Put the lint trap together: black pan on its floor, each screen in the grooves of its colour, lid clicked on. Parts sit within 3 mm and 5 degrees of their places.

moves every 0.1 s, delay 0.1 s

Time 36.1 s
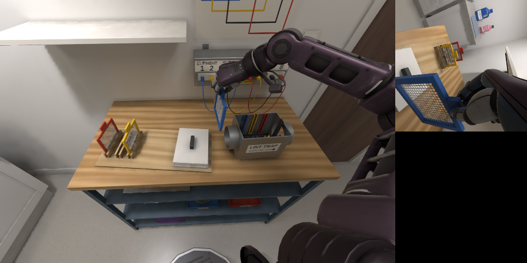C546 R522567359493586551401498489004t512533605i518550605m503550605r492534556l482533550e593543293

R557500500500498499500
R550500500500498500500
R540500500
R523501499499499499500
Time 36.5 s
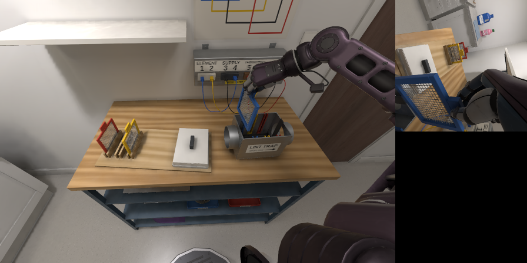C546 R542567359491585551401498486004t512533605i518550605m503550605r492534556l482533550e598547286

hold
R499500500
hold
hold
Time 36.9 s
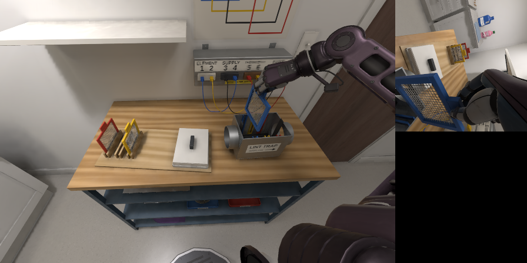C546 R548567359491586551401498485004t512533605i518550605m503550605r492534556l482533550e599547285

hold
R498505502496503497500
R497510505492506495500
R497512506492505496500
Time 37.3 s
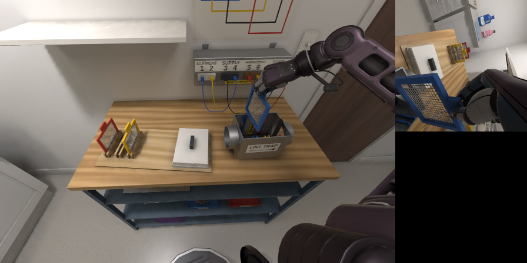C546 R548569360494588548401500488004t512533605i518550605m503550605r492534556l482533550e597547287

R498509505495502498500
R499508502
R500507501
R499506502
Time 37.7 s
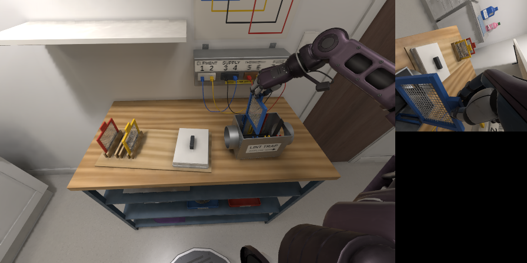C546 R548573361498591542400502491004t512533605i518550605m503550605r492534556l482533550e597546289

R498505504
R498508502501500500500
R499511497503500500500
R500514492505500501500
